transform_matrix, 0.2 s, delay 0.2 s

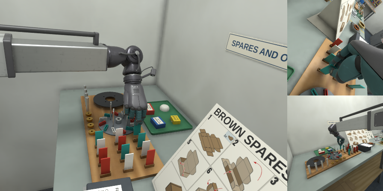R 745 -110 951, 2 5 -100, -26 -97 -5, 0, tips 15 40 121, 24 54 121, 7 54 123, -8 28 67, -16 30 58. Base. Camera 439 -605 1335, 49 76 -43, 86 -50 9
matrix: 0.966 -0.256 0.020 0.745 -0.257 -0.965 0.050 -0.110 0.006 -0.054 -0.999 0.951; gripper: 0.000; thumb: 0.015 0.040 0.121; index: 0.024 0.054 0.121; middle: 0.007 0.054 0.123; ring: -0.008 0.028 0.067; little: -0.016 0.030 0.058
base: 0.000 0.000 0.000

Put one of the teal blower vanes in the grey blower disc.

matrix: 0.849 -0.528 0.029 0.745 -0.529 -0.848 0.041 -0.068 0.003 -0.050 -0.999 0.965; thumb: 0.016 0.052 0.117; index: 0.022 0.049 0.119; middle: 0.006 0.048 0.120; ring: -0.008 0.028 0.064; little: -0.016 0.031 0.058
